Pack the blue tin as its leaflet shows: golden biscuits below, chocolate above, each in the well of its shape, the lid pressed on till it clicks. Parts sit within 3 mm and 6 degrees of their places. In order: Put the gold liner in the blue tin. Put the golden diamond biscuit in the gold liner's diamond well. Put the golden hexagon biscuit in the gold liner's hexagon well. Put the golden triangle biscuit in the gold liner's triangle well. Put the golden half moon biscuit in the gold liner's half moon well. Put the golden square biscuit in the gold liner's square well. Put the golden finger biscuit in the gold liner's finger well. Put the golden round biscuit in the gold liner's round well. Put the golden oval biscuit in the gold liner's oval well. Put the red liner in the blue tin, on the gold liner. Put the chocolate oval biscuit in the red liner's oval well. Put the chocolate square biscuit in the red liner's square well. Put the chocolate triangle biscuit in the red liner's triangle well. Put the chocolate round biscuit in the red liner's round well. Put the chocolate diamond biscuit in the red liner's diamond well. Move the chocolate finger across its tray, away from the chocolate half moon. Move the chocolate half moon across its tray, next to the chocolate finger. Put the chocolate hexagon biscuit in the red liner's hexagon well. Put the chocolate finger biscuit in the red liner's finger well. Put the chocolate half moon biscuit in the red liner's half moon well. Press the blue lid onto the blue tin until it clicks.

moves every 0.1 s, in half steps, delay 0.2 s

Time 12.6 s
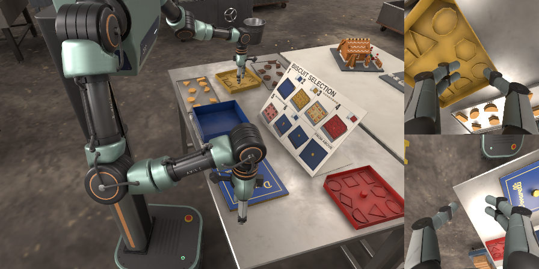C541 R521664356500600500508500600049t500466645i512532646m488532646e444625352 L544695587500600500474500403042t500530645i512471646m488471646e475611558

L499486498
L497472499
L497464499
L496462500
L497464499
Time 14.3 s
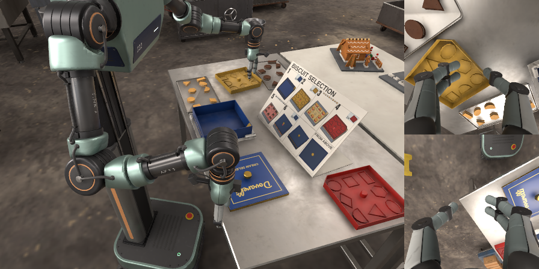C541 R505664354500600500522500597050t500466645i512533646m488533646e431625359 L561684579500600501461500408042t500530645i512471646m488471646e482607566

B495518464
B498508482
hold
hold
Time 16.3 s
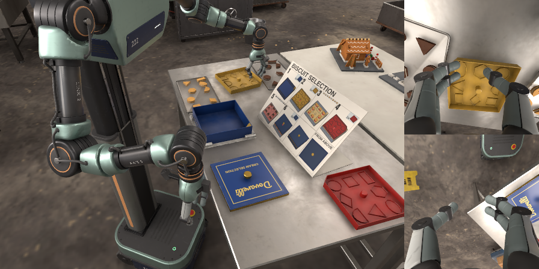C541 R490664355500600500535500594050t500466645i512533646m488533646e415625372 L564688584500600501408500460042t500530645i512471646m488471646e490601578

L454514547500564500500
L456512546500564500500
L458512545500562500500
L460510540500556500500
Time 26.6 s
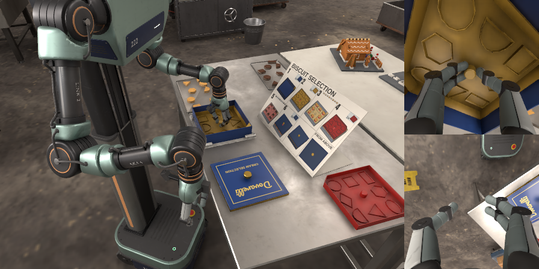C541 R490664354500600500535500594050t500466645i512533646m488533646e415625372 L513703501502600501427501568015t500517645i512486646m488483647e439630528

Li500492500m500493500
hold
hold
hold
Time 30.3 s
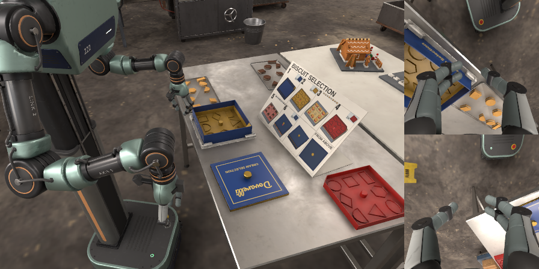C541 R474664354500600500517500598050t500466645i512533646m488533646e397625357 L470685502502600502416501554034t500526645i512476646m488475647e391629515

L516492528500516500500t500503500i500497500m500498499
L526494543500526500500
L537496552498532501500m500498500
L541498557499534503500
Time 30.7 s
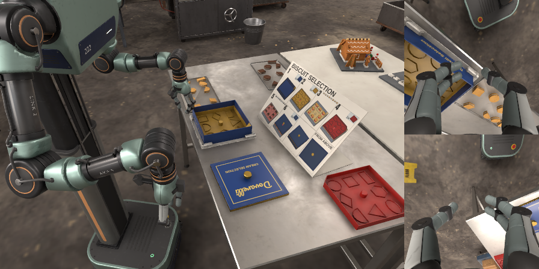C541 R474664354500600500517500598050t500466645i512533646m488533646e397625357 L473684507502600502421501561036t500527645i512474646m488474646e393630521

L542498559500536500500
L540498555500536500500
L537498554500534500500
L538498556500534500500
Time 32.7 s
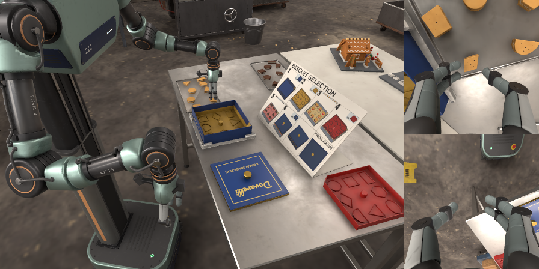C541 R474664354500600500517500598050t500466645i512533646m488533646e397625357 L507697552500600500511500599039t500529645i512473646m488472647e430620555

L499516498
L500528496
L500530496
L499524498
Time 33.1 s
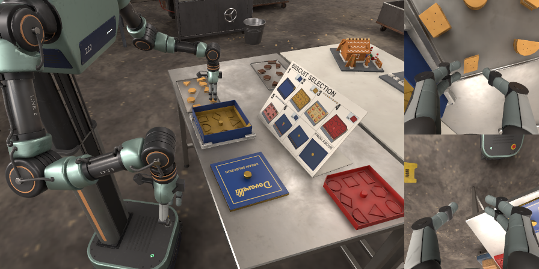C541 R474664354500600500517500598050t500466645i512533646m488533646e397625357 L507700552500600500510500599039t500529645i512473646m488472647e430620554

L497516499
L498508501
L498502501
hold
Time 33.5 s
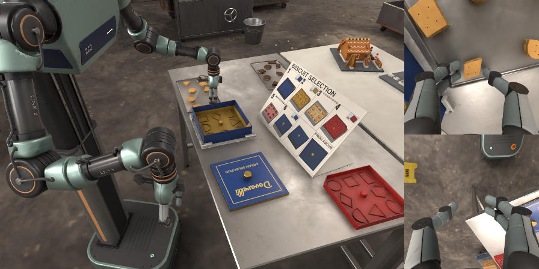C541 R474664354500600500517500598050t500466645i512533646m488533646e397625357 L507705552500600500510500599039t500529645i512473646m488472647e432622551

Lt500496500i500503500m500504500
Lt500489500i500511500m500511500
Lt500497500i500502500m500503500
Lt500495498i500504499m500505499
Lt500495498i500503499m500504499
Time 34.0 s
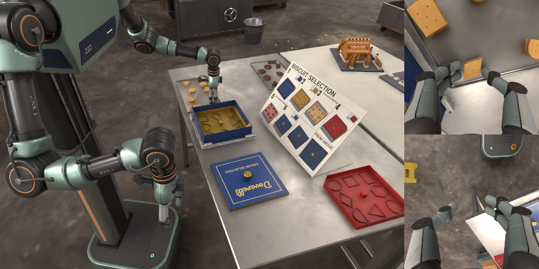C541 R474664354500600500517500598050t500466645i512533646m488533646e397625357 L508705552500600500510500599032t500525645i512476646m488475647e432622551

Li500505499m500505499
hold
L498496501
L498488501
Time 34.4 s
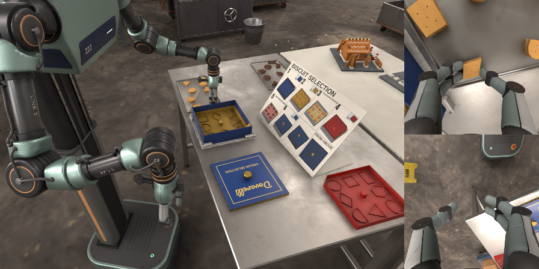C541 R474664354500600500517500598050t500466645i512533646m488533646e397625357 L507705552500600500510500599027t500522645i512478646m488478646e432622551

L498468501t500495499
L498448496499502498500
L499432487500506500500
L500426474500512500500
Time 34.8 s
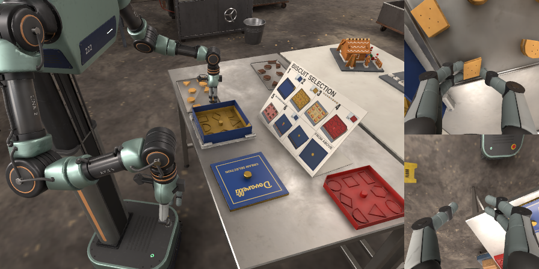C541 R474664354500600500517500598050t500466645i512533646m488533646e397625357 L507702552500600500510500599026t500522645i512479646m488479646e431621552

L502434454500522500500
L503454438500530500500
L504470427498534501500
L505486424498536501500
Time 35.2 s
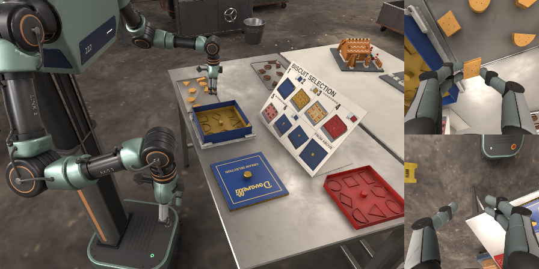C541 R474664355500600500517500598050t500466645i512533646m488533646e397625357 L508688546501600500520500598026t500522645i512479646m488478646e429619556

L505496424500536500500
L504500425500536500500
L504506427500534500500
L503518434500532500500
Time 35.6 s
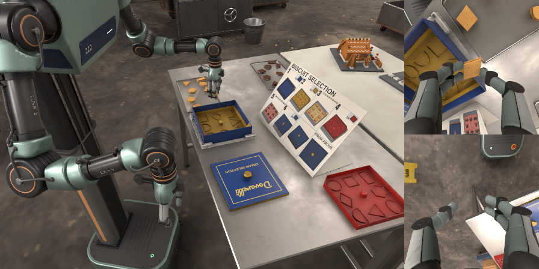C541 R474664354500600500517500598050t500466645i512533646m488533646e397625357 L509684530500600500545500589026t500522645i512479646m488478646e431626544

L500538459500520500500
L499554483500508500500
L498552496
L498540501
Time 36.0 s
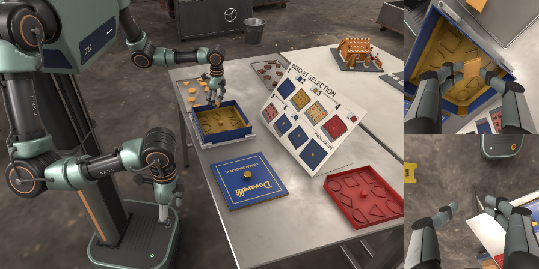C541 R474664354500600500517500598050t500466645i512533646m488533646e397625357 L510689517500600500563500578026t500522645i512479646m488478646e432630530

L499522503
hold
L498498501
hold
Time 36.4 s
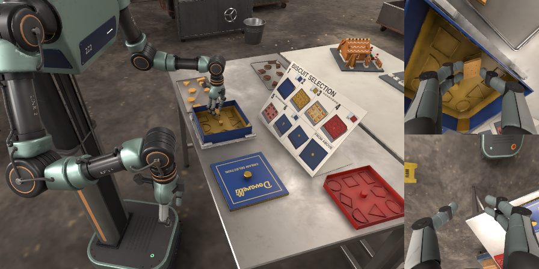C541 R474664354500600500517500598050t500466645i512533646m488533646e397625357 L510698516500600500564501577026t500522645i512479646m488478646e432631527

L498500501
L498510501
L498520501500502500500
L498520501
L500516500
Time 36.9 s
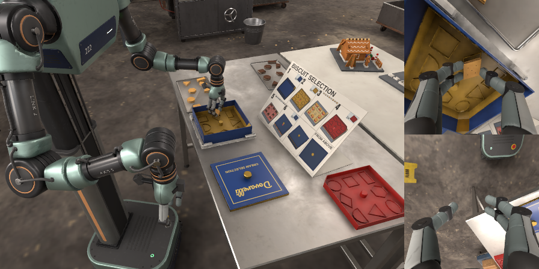C541 R474664354500600500517500598050t500466645i512533646m488533646e397625357 L510699516500600500564500577026t500522645i512479646m488478646e432631527

L499510498
L497504499t500497499i500503499m500503499
Lt500499500i500501500m500501500
Lt500501500i500499500m500499500
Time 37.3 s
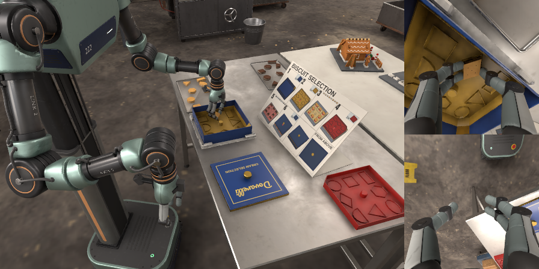C541 R474664354500600500517500598050t500466645i512533646m488533646e397625357 L511703516500600500565500576026t500522645i512479646m488479646e433631526

Lt500502500i500497500m500497500
Lt500503500i500496500m500496500
Lt500503500i500496500m500496500
hold
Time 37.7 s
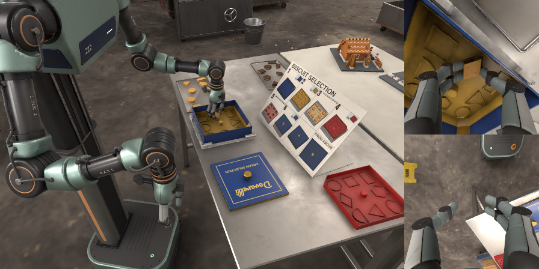C541 R474664354500600500517500598050t500466645i512533646m488533646e397625357 L510703516500600500565500576029t500524645i512478646m488477646e433631526

Lt500502500m500498500
L500494500i500499500
L500470500
L499442503t500501500
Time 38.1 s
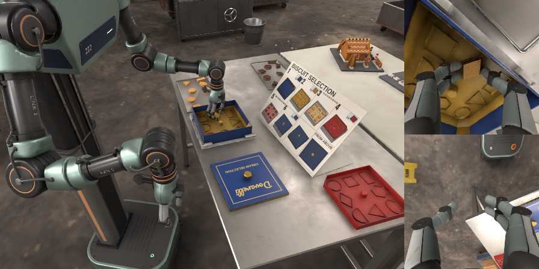C541 R474664354500600500517500598050t500466645i512533646m488533646e397625357 L510703516500600500565500576036t500527645i512474646m488473646e432631526

L495424504i500499500
L492420512t500505500i500495500m500496500
L478440541500506500500t500506500i500494500m500494500
L461468574500510500500
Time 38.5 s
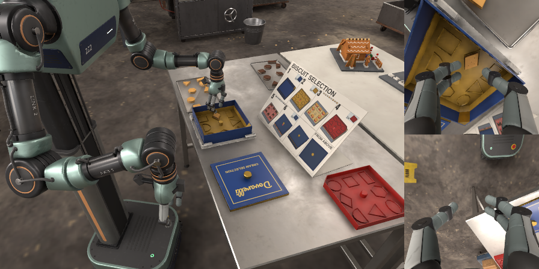C541 R474664354500600500517500598050t500466645i512533646m488533646e397625357 L510690517500600500565500576038t500528645i512473646m488473646e432631529

L449486592500510500500
L445494598500512500500
L446500600500512500500
L448506599500512500500
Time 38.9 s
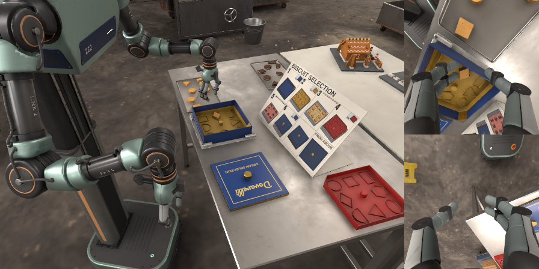C541 R474664354500600500517500598050t500466645i512533646m488533646e397625357 L502684532501600500570499572049t500533645i512468646m488468646e425625547

L447512598500512500500
L448518595498512501500
L448524595500512500500
L449528592500512500500
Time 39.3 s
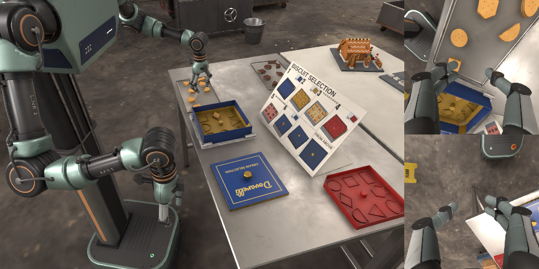C541 R474664355500600500517500598050t500466645i512533646m488533646e397625357 L491686554500600500576499565049t500534645i512468646m488467646e417607571

L454528582500510500500
L460528575500508500500
L470526549500506500500
L480526530500504500500
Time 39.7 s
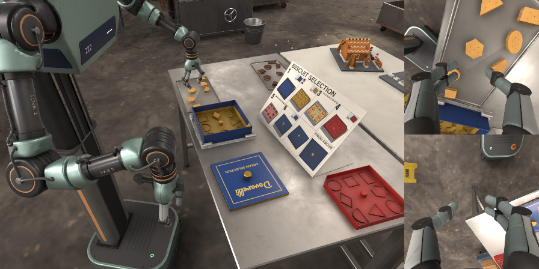C541 R474664355500600500517500598050t500466645i512533646m488533646e397625357 L481692573500600500581500558049t500534645i512468646m488467646e415590583

L489516511
L496504502
hold
hold
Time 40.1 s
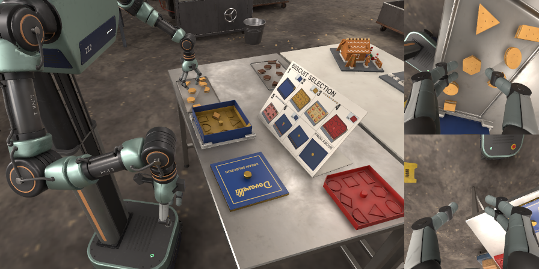C541 R474664355500600500517500598050t500466645i512533646m488533646e397625357 L477697579500600499583500557049t500534645i512468646m488467646e414590582

hold
hold
L497496499
hold
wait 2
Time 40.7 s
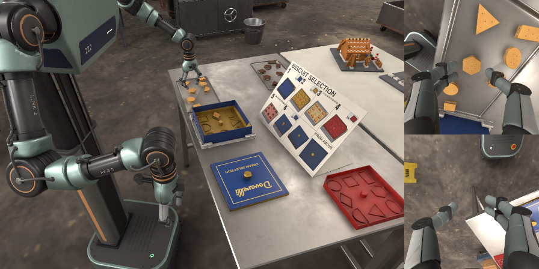C541 R474664355500600500517500598050t500466645i512533646m488533646e397625357 L477697579500600500582500557049t500534645i512468646m488467646e414590582

L498516496500502500500
L498532496
L498532496
L498524496502502499500
L498516496
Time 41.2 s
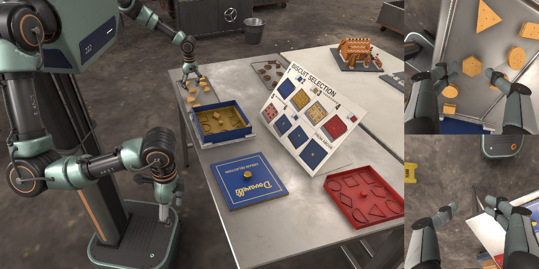C541 R474664355500600500517500598050t500466645i512533646m488533646e397625357 L478700578500600499583500556049t500534645i512468646m488467646e413596579

L497510499
hold
hold
hold
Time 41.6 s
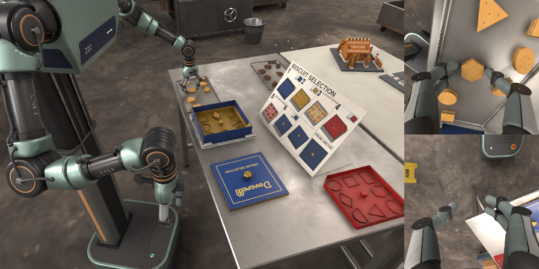C541 R474664355500600500517500598050t500466645i512533646m488533646e397625357 L478705578500600500583500555049t500534645i512468646m488467646e412601576

Lt500492500i500508500m500508500
Lt500498500i500501500m500501500
Lt500495499i500504500m500504500
Lt500495499i500504500m500504500
hold
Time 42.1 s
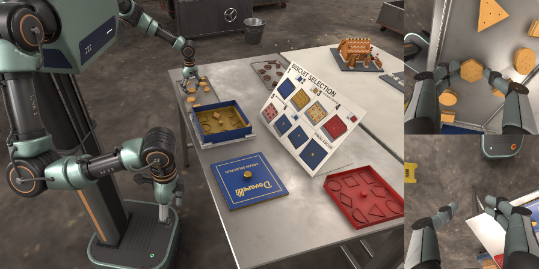C541 R474664355500600500517500598050t500466645i512533646m488533646e397625357 L478705578500600500583500555042t500530645i512471646m488471646e412601576

Lt500496499m500504499
Lt500496499i500504499m500504499
Lt500495499
L498496501i500504499
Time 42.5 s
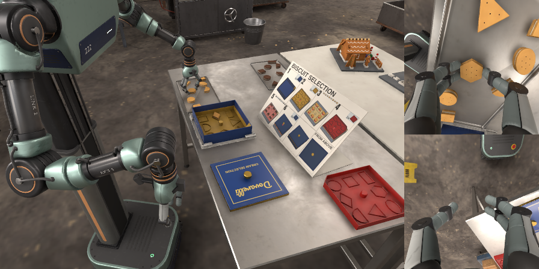C541 R474664354500600500517500598050t500466645i512533646m488533646e397625357 L478705578500600500583500555038t500527645i512473647m488473646e412601576

L498492501
L499478498
L498456496
L505442481500502500500
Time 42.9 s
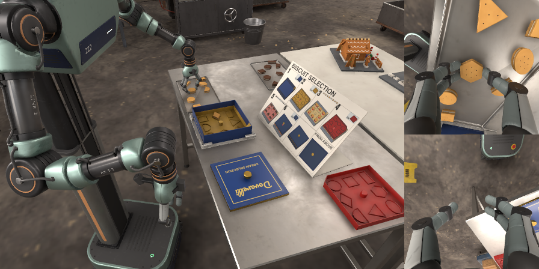C541 R474664355500600500517500598050t500466645i512533646m488533646e397625357 L478704578500600500583500555037t500527645i512473646m488473646e412600576

L517440452500504500500
L529446428500506500500
L537454411498508501500
L539462401498510501500
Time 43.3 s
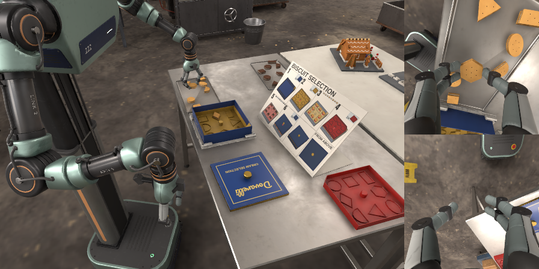C541 R474664355500600500517500598050t500466645i512533646m488533646e397625357 L480692571500600500585499553037t500527645i512473646m488473646e414591582

L540470399500510500500
L540476399500510500500
L539484401500510500500
L542490398500510500500
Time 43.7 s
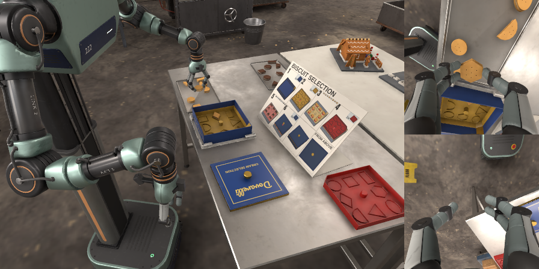C541 R474664355500600500517500598050t500466645i512533646m488533646e397625357 L489685550500600500588500547037t500527645i512473646m488473646e416603575

L542496398500510500500
L540498399500510500500
L542498396500510500500
L539498401502510499500
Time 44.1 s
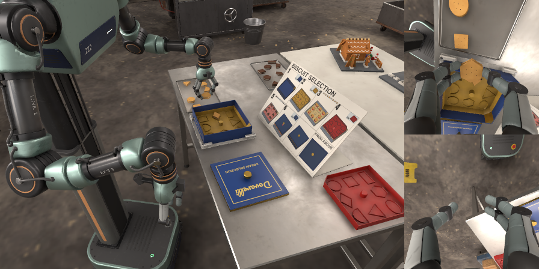C541 R474664354500600500517500598050t500466645i512533646m488533646e397625357 L499684528500600500591500541037t500527645i512473646m488473646e421623552

L541498401502510499500
L541498401500510500500
L540500403499510498500
L539504406499510498500
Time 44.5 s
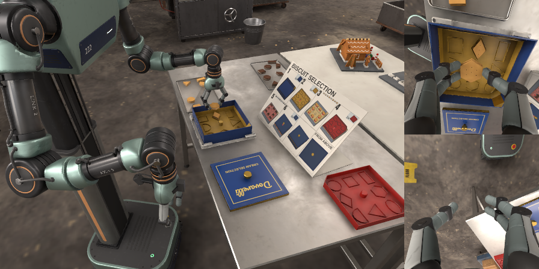C541 R474664354500600500517500598050t500466645i512533646m488533646e397625357 L508683507500600500594500534037t500527645i512473646m488473646e430632524

L535508416500508500500
L523524441500506500500
L512546467
L502556490
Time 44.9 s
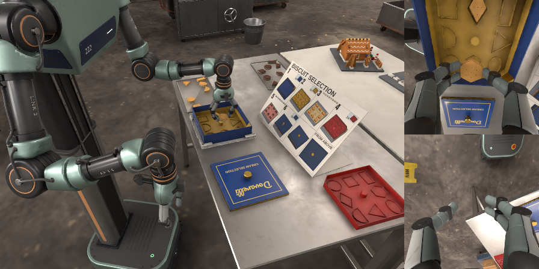C541 R474664354500600500517500598050t500466645i512533646m488533646e397625357 L517685487499600500596501527037t500527645i512473646m488473646e438631503

L499550498
L499532503
L499512503499500498500
L498502501
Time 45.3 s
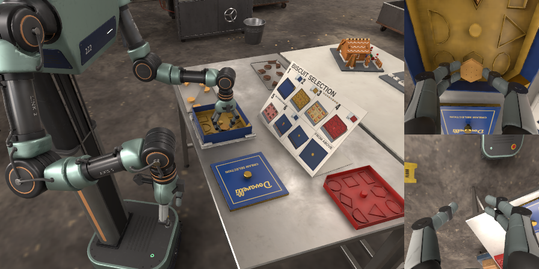C541 R474664354500600500517500598050t500466645i512533646m488533646e397625357 L518696484499600500596501526037t500527645i512473646m488473646e440630500

hold
hold
hold
hold
L498498505
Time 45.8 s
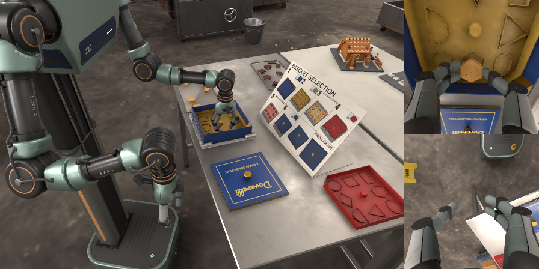C541 R474664354500600500517500598050t500466645i512533646m488533646e397625357 L518697484500600500596500526037t500527645i512473646m488473646e440630500

hold
hold
hold
L501512502
L503524503
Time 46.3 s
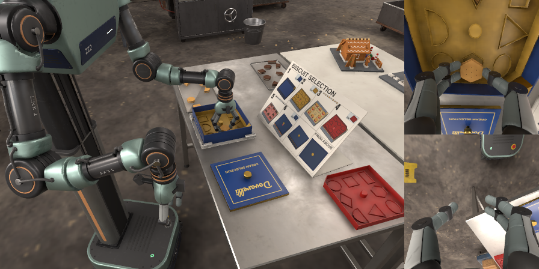C541 R474664354500600500517500598050t500466645i512533646m488533646e397625357 L518697485500600500596500526037t500527645i512473646m488473646e440630500

L503522503
L499516503
L499510503
L499504503t500497500i500503500m500503500
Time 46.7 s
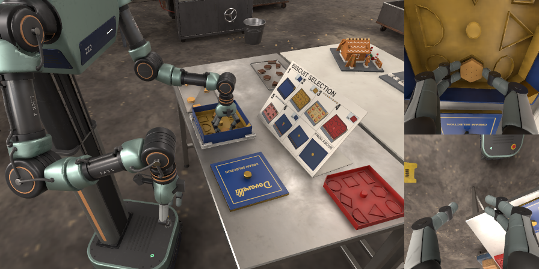C541 R474664354500600500517500598050t500466645i512533646m488533646e397625357 L519702485500600500596500526037t500527645i512473646m488473646e442630501

Lt500499500i500501500m500501500
L498502501t500501500i500499500m500499500
Lt500502500i500498500m500498500
Lt500503500i500496500m500496500
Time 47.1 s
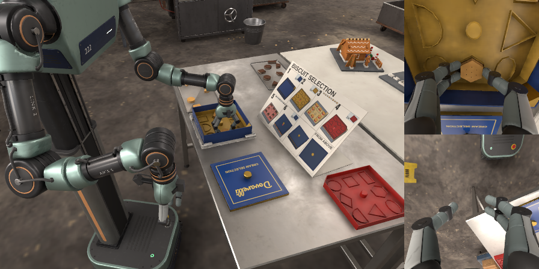C541 R474664354500600500517500598050t500466645i512533646m488533646e397625357 L519703485500600500596500526038t500528645i512473646m488473646e442629501

hold
Li500497500m500497500
Li500498500m500498500
L498492501m500499500
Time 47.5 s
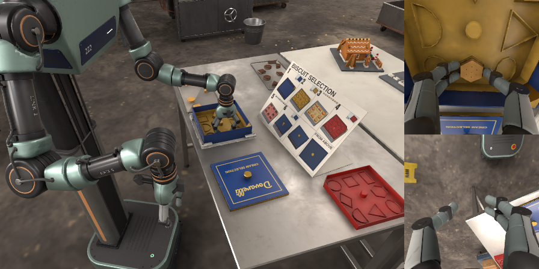C541 R474664354500600500517500598050t500466645i512533646m488533646e397625357 L519703485500600500596500526044t500531645i512470646m488469646e442629501

L498470501t500502500
L499446503
L497428503
L495420509500498500500
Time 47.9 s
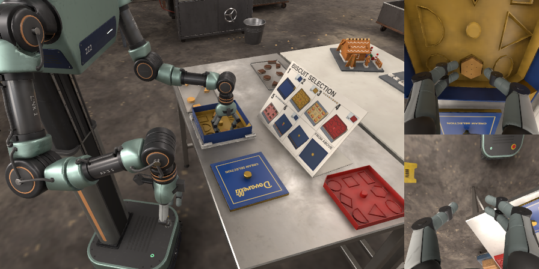C541 R474664354500600500517500598050t500466645i512533646m488533646e397625357 L519699485500600500596500526046t500532645i512468646m488468646e441630501

L482438535500488500500t500501500
L470464569501478502500t500496500i500504500m500504500
L461484590499470503500
L459494599498468501500t500496500i500504500m500504500
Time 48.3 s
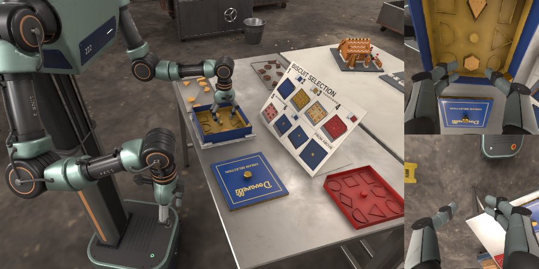C541 R474664354500600500517500598050t500466645i512533646m488533646e397625357 L516685490501600500595499532047t500533645i512468646m488468646e439631502

L456498598500468500500t500496500i500504500m500504500
L456498598500468500500i500502500m500502500
L456498598500466500500i500502500m500502500
L458498597500466500500t500498500
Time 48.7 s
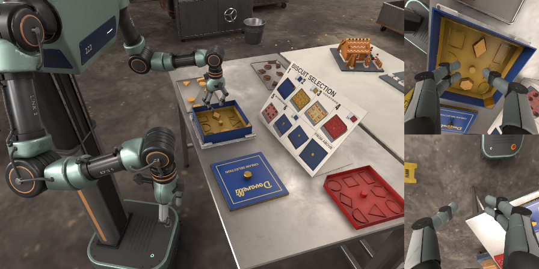C541 R474664355500600500517500598050t500466645i512533646m488533646e397625357 L508684511500600500584500554037t500528645i512473646m488473646e431632522

L458500597500468500500t500495499i500504500m500504500
L456500598498468501500t500499500i500500501m500501500
L454502599498466501500t500501500i500500501
L457504596500468500500i500499500
